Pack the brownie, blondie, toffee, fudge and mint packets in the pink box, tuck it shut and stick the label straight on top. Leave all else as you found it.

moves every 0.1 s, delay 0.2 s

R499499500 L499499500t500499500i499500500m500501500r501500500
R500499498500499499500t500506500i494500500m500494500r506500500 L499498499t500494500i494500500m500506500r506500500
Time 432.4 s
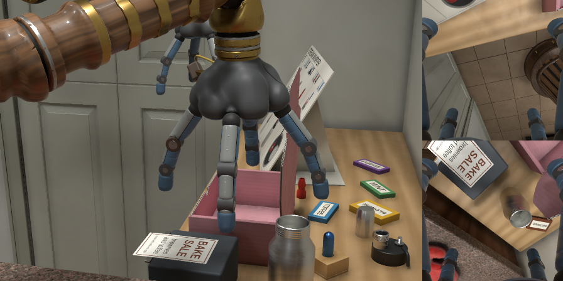C517 R509576436504600503597497477195t500390679i609500679m500609679r391500679e420525378 L498569577505600497531496405195t500610679i610500679m500390679r390500679e393512604

R500499495500497499500t500512500i489500500m500489500r511500500 L499497499500500499500t500488500i488500500m500512500r512500500
R501498491499495498500i489500500m500489500r511500500 L499496498499500498500t500489500i488500500m500512500r512500500
R503497488499493497500t500509500i489500500m500489500r511500500 L498495498499500497500t500491500i489500500m500511500r511500500
R505497485499491496500t500506500i489500500m500489500r511500500 L499493498499500497500t500494500i489500500m500511500r511500500
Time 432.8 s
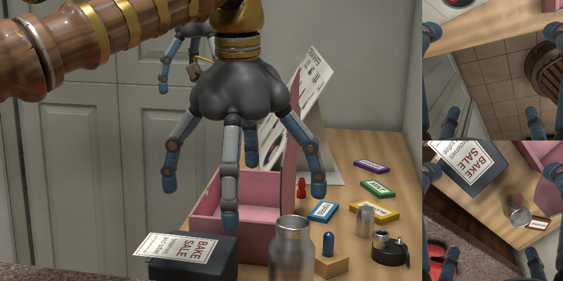C517 R510576435505600502598496480183t500399679i601500679m500601679r399500679e420525378 L498569577506600497531495405182t500601679i601500679m500399679r399500679e393512604

R506497484498489495500t500505500i489500500m500489500r511500500 L499492497498500497500t500495500i489500500m500511500r511500500
R508497483498488495500t500505500i489500500m500489500r511500500 L499491497498500496500t500495500i489500500m500511500r511500500
R509498484498488495500t500507500i489500500m500489500r511500500 L500491497498500495500t500493500i489500500m500511500r511500500
R511498484498488494500t500508500i489500500m500489500r511500500 L500490497497500495500t500492500i489500500m500511500r511500500
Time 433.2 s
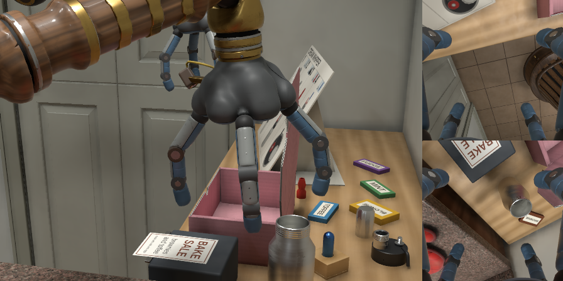C517 R513575429511599501599489496161t500407679i588500679m500588679r412500679e418524373 L498566576511599495531492405160t500592679i588500679m500412679r412500679e391513604

R513498486498488494500t500508500i489500500m500489500r511500500e503491487 L499489496497500494500t500491500i489500500m500511500r512500500
R515498487498488495500t500508500i489500500m500489500r511500500 L499488496497500494500t500491500i488500500m500511500r512500500
R516498488498488495500t500509500i489500500m500489500r511500500 L500488496497500494500t500491500i488500500m500512500r512500500
R518498488498489494500t500509500i488500500m500488500r512500500 L500488496497500494500t500491500i488500500m500512500r512500500e493502501
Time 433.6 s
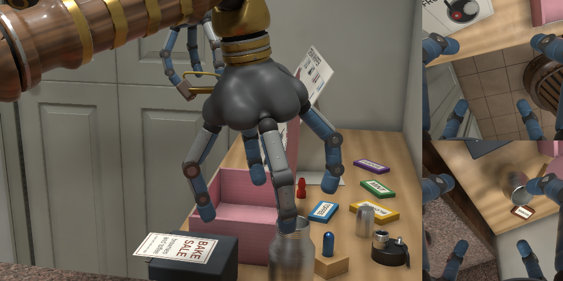C517 R519575422519598501597481515139t500417679i575500679m500575679r425500679e417522367 L498561574519598491530485406138t500583679i575500679m500425679r426500679e386516604

R519500490499489494500t500509500i495500500m500495500r505500500 L499488496497500494500t500491500i488500500m500512500r512500500
R520501492498488494500t500509500i495500500m500495500r505500500 L499488496497500494500t500491500i489500500m500511500r511500500
R521502494498488494500t500511500 L500488496496500494500t500489500i495500500m500505500r505500500
R522502496498488493500t500503499i494500499m500494499r506500499 L500488496496500494500t500488500i496500500m500505500r504500500
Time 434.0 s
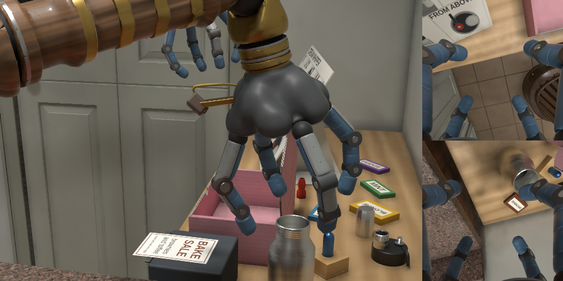C517 R527575418526597502592475530119t500426679i565500679m500565679r435500679e419518363 L499557572527596487528479406116t500573679i563500679m500437679r438500679e382518604

R523503496498489493500t500511498i480500496m500480496r520500496 L499489496497500494500t500488500
R523505498498489493500t500503500i499500500m500499500r501500500e511491499 L499488497497500494500t500497499i491500498m500509498r509500498
R524506500498488493500t500510499i492500499m500492499r508500499 L500488496497500494500t500489497i480500495m500520495r520500495
R524507501498488493500t500499501i510500502m500510502r490500502 L500488496497500494500t500497499i497500499m500503499r503500499
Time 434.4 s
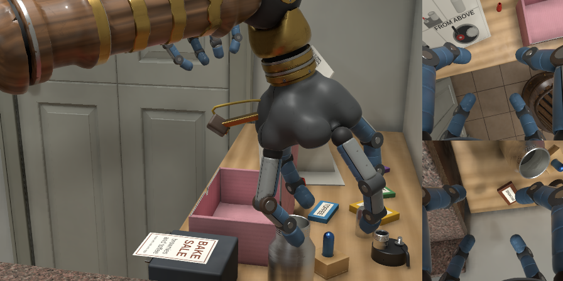C517 R539576415535594504581468549096t500438678i553500677m500553677r447500677e422515362 L500551570536591482526471408093t500558679i556500679m500445679r444500679e378521603

R523509502498489493500 L499488496497500494500t500498500i506500501m500494501r494500501e493504498
R522511503498489493500 L499488496497500494500t500503502e493504498
R520512504498489493500t500498500 L500488496497500493500e493505496
R518515504498489493500 L500489497497499494500e493506495
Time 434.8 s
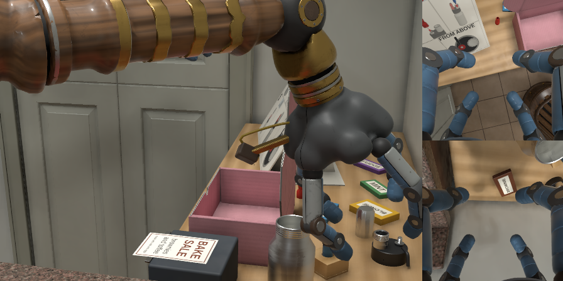C517 R550580416542590508567463564101t500439679i560500679m500560679r440500679e426511363 L500546568544587478523465409084t500554678i551500678m500450678r450500678e374523601

R516517505498489493500 L499488496496500494500e494506495
R514518505498489492500 L499488496496500494500e494506495
R512519505498489492500 L499488496497500494500e495505495
R509518506498490493500 L499489496498500494500e496504495
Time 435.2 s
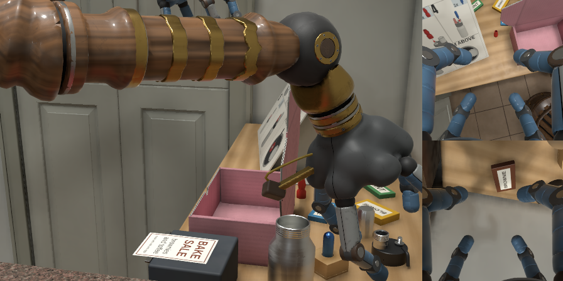C517 R559588418549586513551460576104t500438679i561500679m500561679r439500679e430510365 L501540567552581474520458411090t500555679i554500678m500446678r446500678e370526599

R507516505498492495500 L500491497498500495500
R505513504499494496500 L500492497497500496500
R503510504499495496500 L499493497498500496500
R500506502 L499493498498500496500
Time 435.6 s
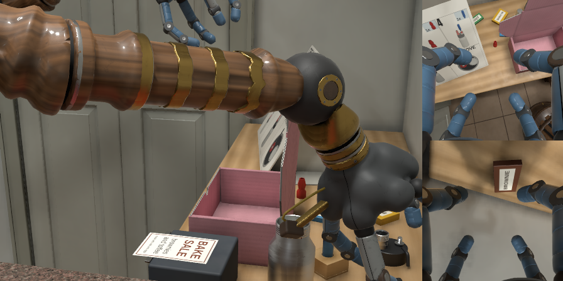C517 R564595420554582517536459584104t500438679i561500679m500561679r439500679e432510368 L502536565559576471517454413090t500555679i555500678m500446678r446500678e367529597

L499494498498500497500
L499495499499500498500
L499496499500500498500
hold
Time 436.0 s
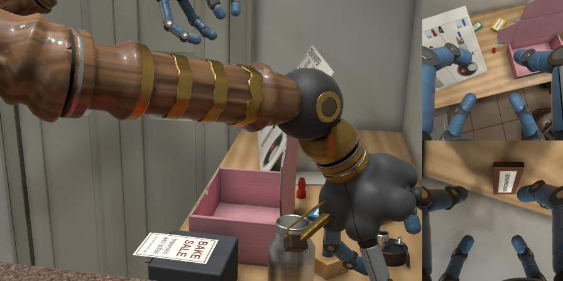C517 R565598421556581518532458585104t500438679i561500679m500561679r439500679e432511370 L502534564562572469514451414090t500555679i555500678m500446678r446500678e365531595

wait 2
L498499500
hold
R498498500
hold
R498498500
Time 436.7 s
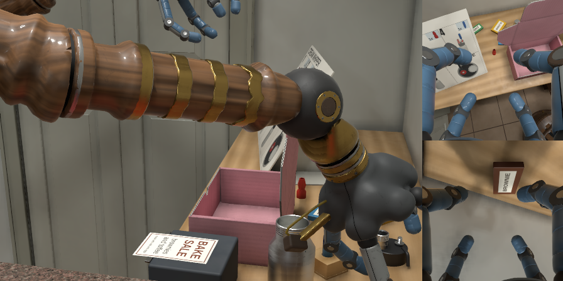C517 R565598421556581518532458585104t500438679i561500679m500561679r439500679e432511370 L502533564563571469514450414090t500555679i555500678m500446678r446500678e365531594

hold
hold
R502504504i499500500m500499500r501500500
R505510509t500504500i494500499m500494499r506500499
R509515514t500502500i499500500m500499500r501500500
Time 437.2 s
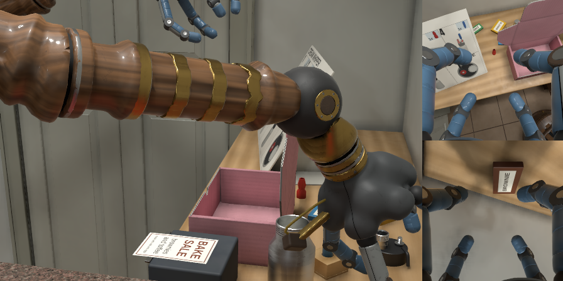C517 R564597421556581518532458585104t500438679i561500679m500561679r439500679e432511370 L502533564563571469514450414090t500555679i555500678m500446678r446500678e365531594

R512519517t500504500i495500499m500495499r505500499
R512522517t500499500i502500500m500502500r498500500
R509522514t500499500
R505519509t500499500
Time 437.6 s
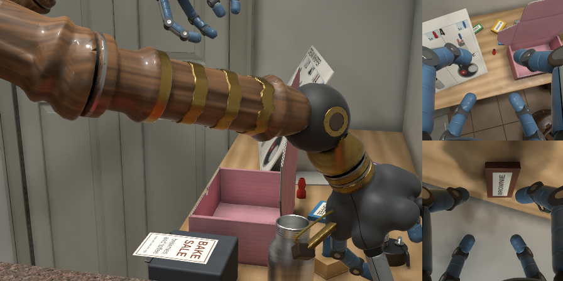C517 R568603425556581519532458585099t500440679i558500679m500558679r442500679e438511378 L502533564563571469514451414090t500555679i555500678m500446678r446500678e365531594

R502515505
R499511502
R498508500
R498504499
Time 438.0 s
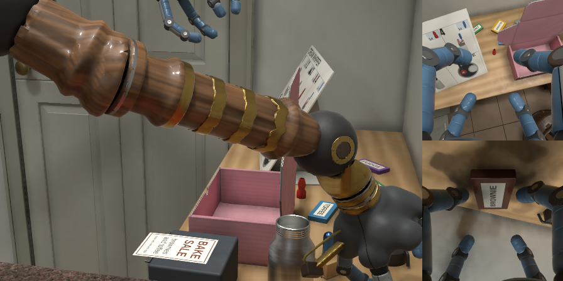C517 R572613431556581519532458585100t500440679i560500679m500560679r440500679e443510390 L502533564563571469514450414090t500555679i555500678m500446678r446500678e365531594

hold
Rt500497501
Rt500496501
Rt500500501i498499500m500498500r502500500
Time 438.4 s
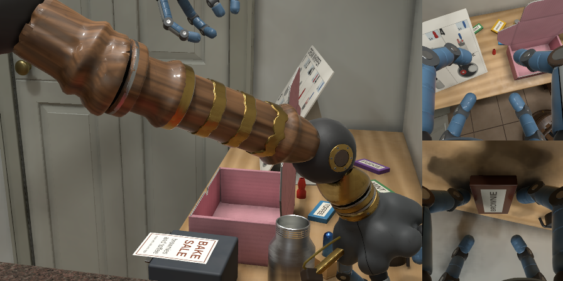C517 R572615431556581518532459585098t500443678i560501678m500560679r440500679e444510392 L501533564563571469514450414090t500555679i555500678m500446678r446500678e365531594

R497503501t500507500i492499500m500492500r508500500
R496503501t500511500i489499500m500488500r512500500
R495503501i489499500m500488500r512500500
R495502500t500501500i497499499m500497499r503500499
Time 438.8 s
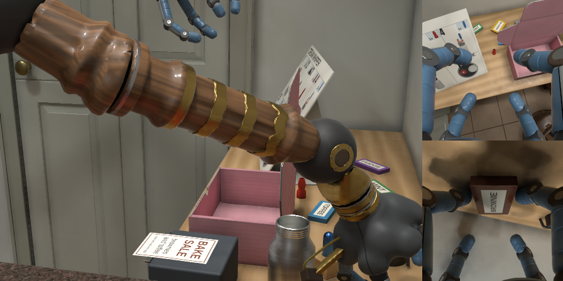C517 R572616431556581518533459585090t500447678i555501678m500556679r444500679e444510392 L502533564563571469514450414090t500555679i555500678m500446678r446500678e365531594

R494501500501499500500t500500499i496498499m500498499r502500499
R494501500t500499500
R495501500t500503500i493497499m500495499r505500499
R496500499
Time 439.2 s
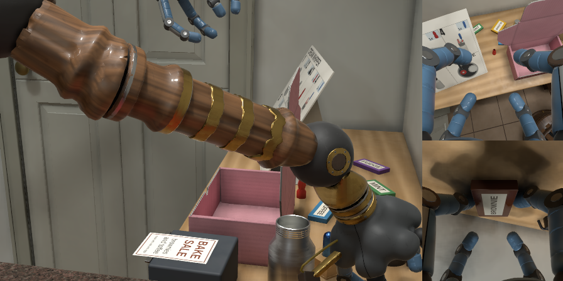C517 R571616431556581519532459585077t500452677i551502678m500549678r451500678e443511391 L502533564563571469514450414090t500555679i555500678m500446678r446500678e365531594

R495494499
R495486497e498498487
R493477492e494498477
R490473486e489499473
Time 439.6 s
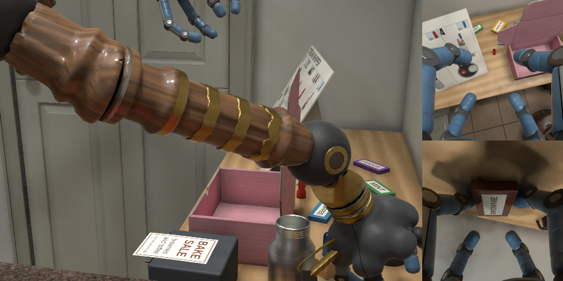C517 R570615431555581519532459585073t500452678i550502678m500544677r456500677e442511390 L502533564563571469514450414090t500555679i555500678m500446678r446500678e365531594

R489476486e489499477
R491482489e493499485
R495490495e498498493
R498496499e502498500
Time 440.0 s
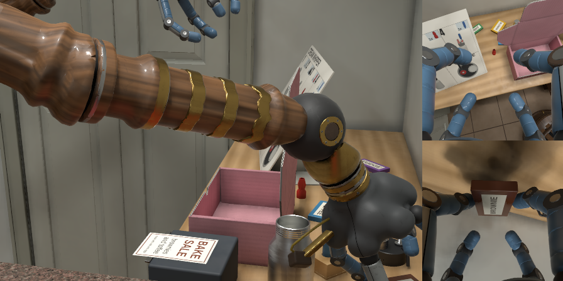C517 R567605425556581519532458585072t500452678i550502678m500544677r456500677e436512377 L502532564563571469514450414090t500555679i555500678m500446678r446500678e365531594

Ri495495499e503498503
hold
R498497499
R496490499500501500500
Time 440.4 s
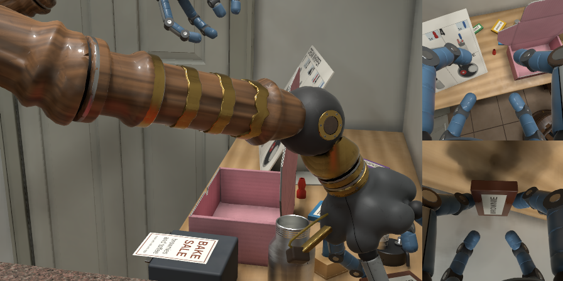C517 R566604425555581519532458585073t500452678i550502678m500544677r456500677e435512375 L502533564563571469514450414090t500555679i555500678m500446678r446500678e365531594

R494481500501502501500
R491469501501503502500
R487460502501505502500
R483455502502505502500e492496483
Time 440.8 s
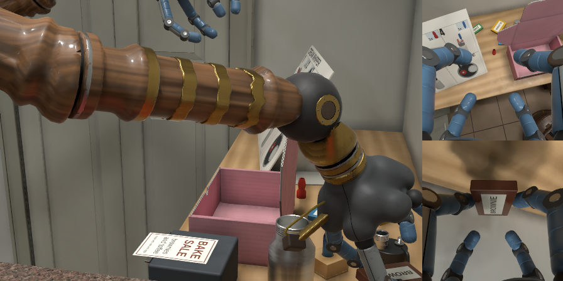C517 R565600424555581519533458584073t500452678i550501679m500544677r456500677e433512373 L502533564563571469514450414090t500555679i555500678m500446678r446500678e365531594

R479454504502505502500e492495483
R474455507501506502500e491498486
R470459509501506502500e490502489
R466464511501506502500e488505492
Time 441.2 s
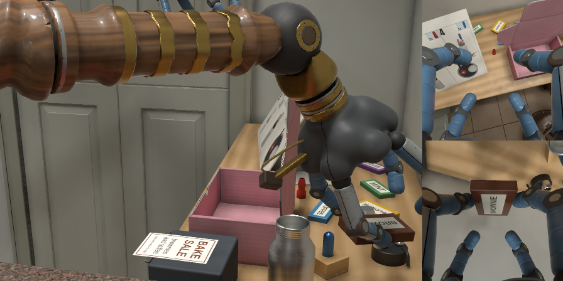C517 R557579426554582516542457580073t500452678i550501679m500544677r456500677e428511364 L502533564563571469514450414090t500555679i555500678m500446678r446500678e365531594

R462468514501506502500e487507495
R458473517500505501500e485510498
R455479519500505500500e484512502
R455484522500506500500e486514506
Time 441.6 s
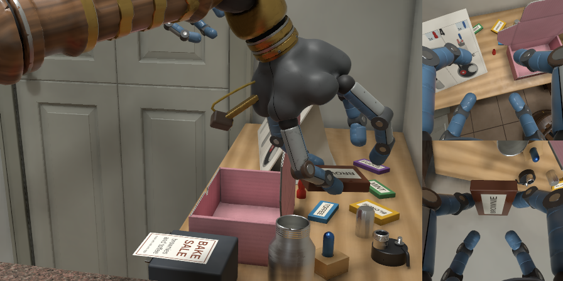C517 R541563431554583512550457575073t500452678i550501679m500544677r456500677e421514360 L502533564563571469514450414090t500555679i555500678m500446678r446500678e365531594

R456489526500507500500
R458496531499507500500
R462503535498507500500
R467511540498507500500
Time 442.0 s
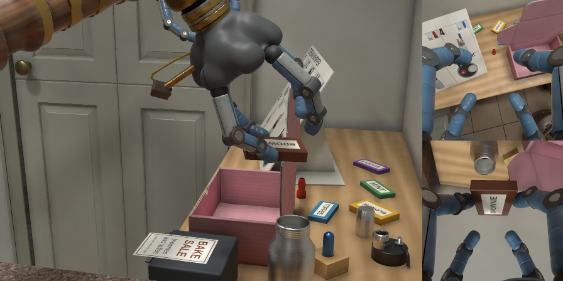C517 R524557439556583508555456571073t500452678i550501679m500544677r456500677e413521362 L502533564563571469514450414090t500555679i555500678m500446678r446500678e365531594

R473517543499507500500e505514533
R480523543498507500500e508512535
R488527542498507500500e510510539
R496529541499506500500e514507540
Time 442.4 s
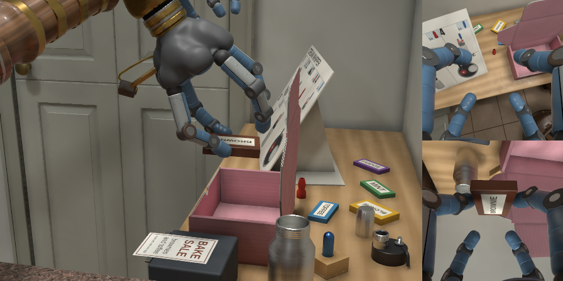C517 R510562458557582499563457564073t500452678i550501679m500544677r456500677e411528373 L502533564563571469514450414090t500555679i555500678m500446678r446500678e365531594

R505531539499506501500e518502539
R515532534499505501500e523497538
R521532529499504501500e524493535
R522533523500503500500e521492530
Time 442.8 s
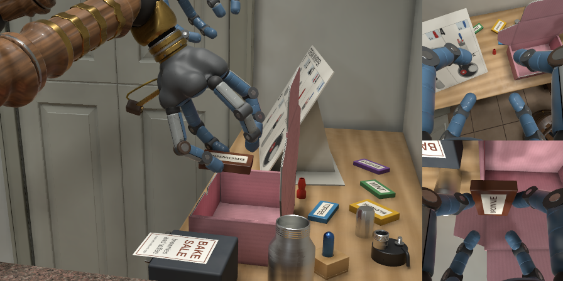C517 R510576475555583491570460559073t500452678i550501679m500544677r456500677e417531390 L502533564563571469514450414090t500555679i555500678m500446678r446500678e365531594

R519533518500502500500e517493526
R512534512501501500500e509497520
R506535506501500500500e503500514
R502536501e499502510
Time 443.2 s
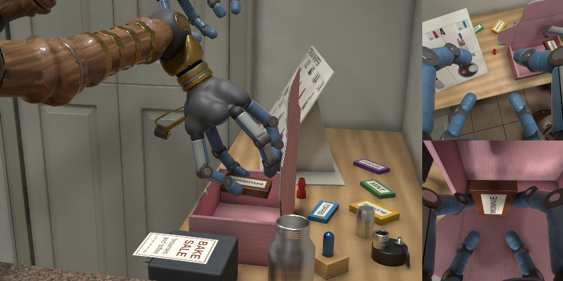C517 R519591485553583486574462555073t500452678i550501679m500544677r456500677e426528405 L502533564563571469514450414090t500555679i555500678m500446678r446500678e365531594

R500535499e497503508
R499530498e498502507
R500524498
R500518498
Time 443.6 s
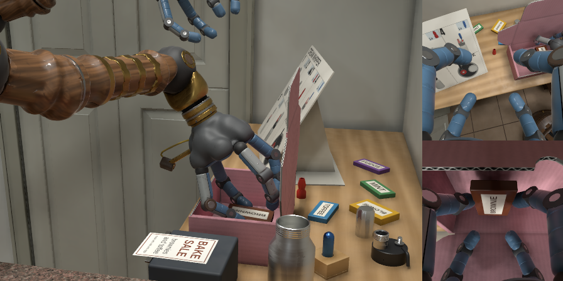C517 R520607487553584486574462555073t500452678i550501679m500544677r456500677e426529410 L502533564563571469514450414090t500555679i555500678m500446678r446500678e365531594

R499513498
R499506498
hold
hold
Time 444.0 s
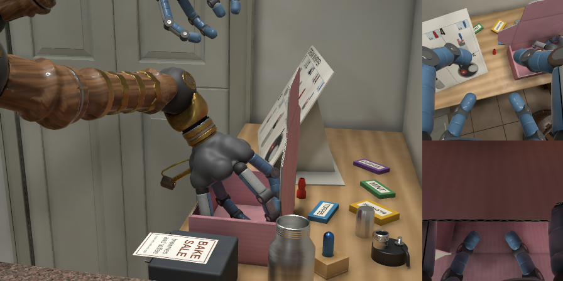C517 R520615486553584487574462555073t500452678i550501679m500544677r456500677e425530412 L502533564563571469514450414090t500555679i555500678m500446678r446500678e365531594

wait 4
R500499498
hold
hold
hold
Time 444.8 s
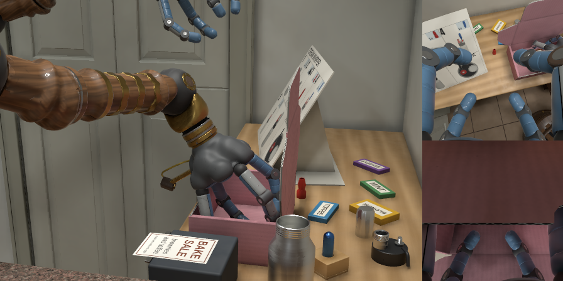C517 R520615486553584487574461555073t500452678i550501679m500544677r456500677e425530412 L502533564563571469514450414090t500555679i555500678m500446678r446500678e365531594

Rt500502499i497498499
Rt500499500i499500500
Ri501500500m500501500r499500500
Rt500498500i502500500m500502500r498500500
Rt500498500i503499500m500503500r497500500
Rt500497500i503499500m500504500r496500500
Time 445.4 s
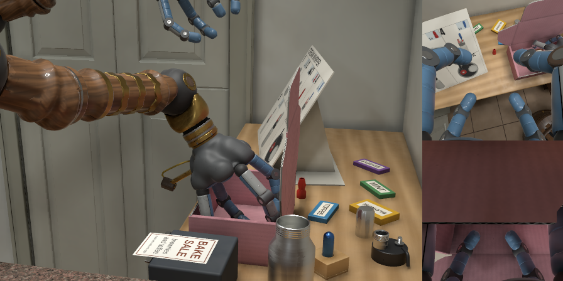C517 R521615486553584487574461555074t500450679i551502679m500544677r456500677e425530412 L502533564563571469514450414090t500555679i555500678m500446678r446500678e365531594

Rt500496500i504499500m500504500r496500500
Ri502500500
Rm500502500r498500500
Rt500498500
Rt500498500
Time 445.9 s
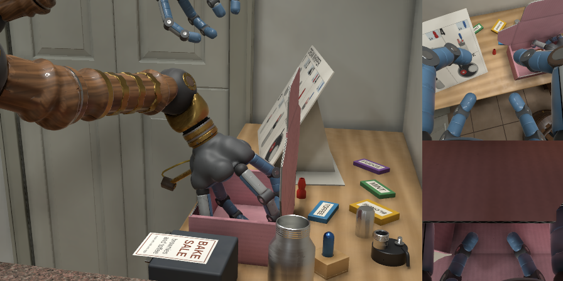C517 R521615486553584487574461555083t500447678i555501679m500550677r450500677e425530412 L502533564563571469514450414090t500555679i555500678m500446678r446500678e365531594

Rt500497500
hold
Rt500498501i499500500
Rt500498501
R498496499
R496489500
R493486500t500500501i501500500m500502501r498500501
R489489501t500501500i501499500m500504501r496500501
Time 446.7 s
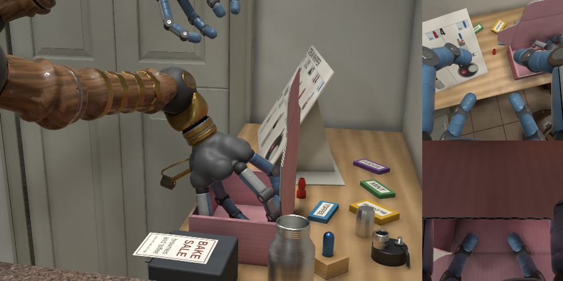C517 R520614486553584487574461555086t500445679i554501679m500550677r450500677e425530412 L502533564563571469514450414090t500555679i555500678m500446678r446500678e365531594

R486494502
R484498502m500503501r497500501
R483499504e496503500
R483500503
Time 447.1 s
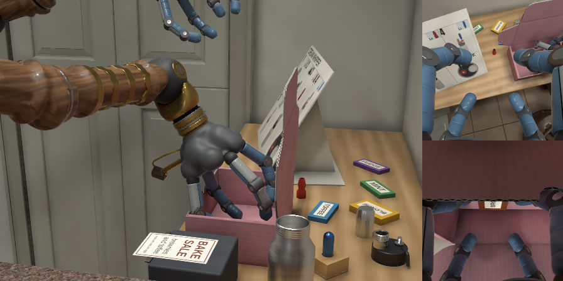C517 R515610487553584487574461555088t500446679i555501679m500553678r447500678e422532410 L502533564563571469514450414090t500555679i555500678m500446678r446500678e365531594

R487499502
R493497500
R501494498
R507492497
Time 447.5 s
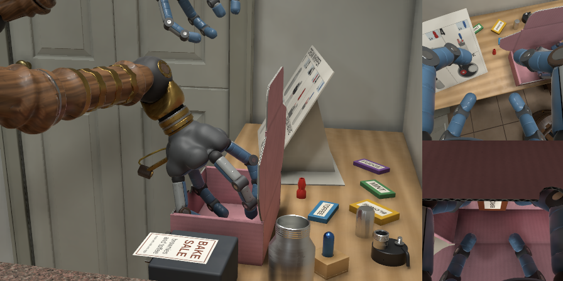C517 R509610489553584487574461555089t500446679i555500679m500554679r446500679e419534409 L502533564563571469514450414090t500555679i555500678m500446678r446500678e365531594

R507492497
R503496498m500501500r499500500
hold
R499499499
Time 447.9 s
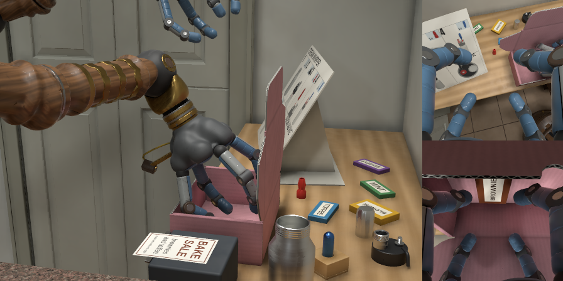C517 R512607488553584487574461555089t500446679i555500679m500554679r446500679e420533409 L502533564563571469514450414090t500555679i555500678m500446678r446500678e365531594

hold
R499494499t500499500i501500500m500501500r499500500
R499485499
R499473499t500499500
R499462499e509493494
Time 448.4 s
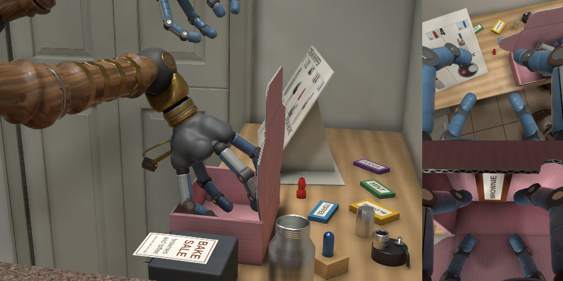C517 R512605488553584487574461555091t500445679i555500679m500555679r445500679e420533409 L502533564563571469514450414090t500555679i555500678m500446678r446500678e365531594

R495456500500496500500t500506500i494500500m500494500r506500500e508493489
R488456502500490499500t500511500i489500500m500489500r511500500e503496484
R482460504500486499500t500503499i495500499m500495499r505500499e500498481
R482465504500484499500t500501500i499500500m500499500r501500500e500496480
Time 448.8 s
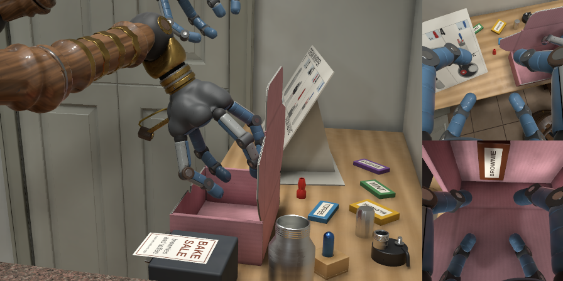C517 R510589489554583490571461559086t500447679i553500679m500553679r447500679e422531405 L502533564563571469514450414090t500555679i555500678m500446678r446500678e365531594

R485467504500482500500t500503500i497500500m500497500r503500500
R488465504500482500500t500504500i496500500m500496500r504500500
R491463503500482500500t500501500i499500500m500499500r501500500
R492462502500481500500t500501500i499500500m500499500r501500500e515484479
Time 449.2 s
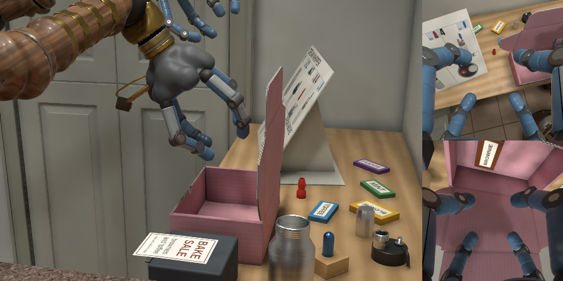C517 R503573492556583505553460575076t500453679i548500679m500548679r452500679e421530395 L502533564563571469514450414090t500555679i555500678m500446678r446500678e365531594

R495460502500481500500t500504499i495500499m500495499r505500499e518481479
R497460502500482500500t500502500i498500500m500498500r502500500e519479481
R499459501500482500500t500502499i497500499m500497499r503500499e519477482
R500459501501481500500t500499501i501500501m500501501r499500501e520475482 L499499499
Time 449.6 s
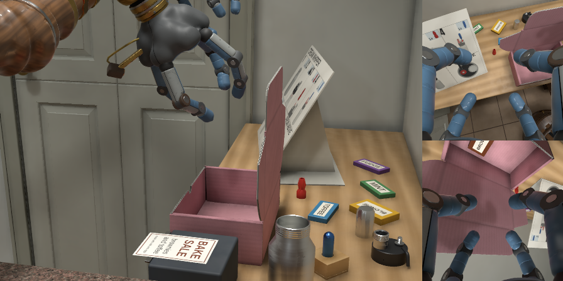C517 R501556494553582520530460587069t500456678i545500678m500544678r456500678e426524386 L502533564563571469514450414090t500555679i555500678m500446678r446500678e365531594

R500460501501482500500
R501462501501483500500
R501468500500486500500
R501477500500490500500
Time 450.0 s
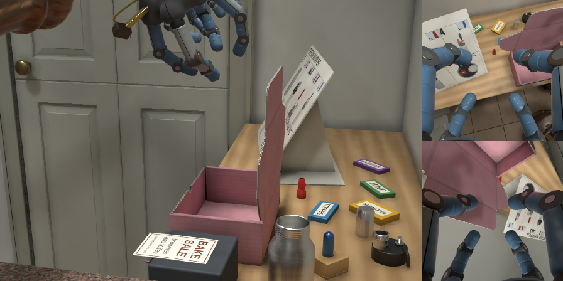C517 R500539495547582533506460591070t500455679i545500679m500545679r455500679e434514378 L502533564563571469514450414090t500555679i555500678m500446678r446500678e365531594

R501486500501494500500
R500494500501497500500
hold
hold
